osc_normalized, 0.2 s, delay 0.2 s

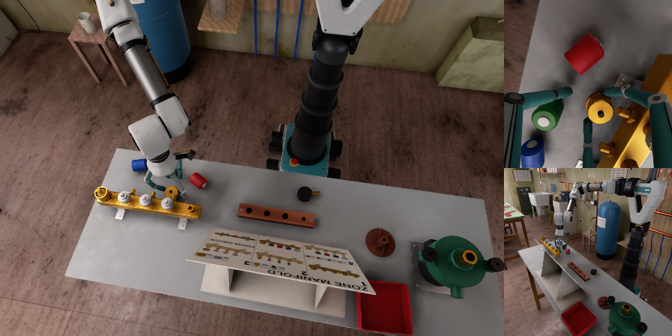R 479 -433 23, 3 -1 -100, 99 -14 3, 58, tips 0 -35 199, 30 18 199, -31 17 199. Base. Camera 825 -108 947, -44 -9 -89, -18 98 -2

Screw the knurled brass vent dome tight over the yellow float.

[-0.003, 0.004, 0.002, 0.004, 0.000, -0.013, 0.50, 0.000, 0.026, 0.000, -0.019, -0.016, 0.000, 0.012, -0.010, 0.000, 0.000, 0.000, 0.000]
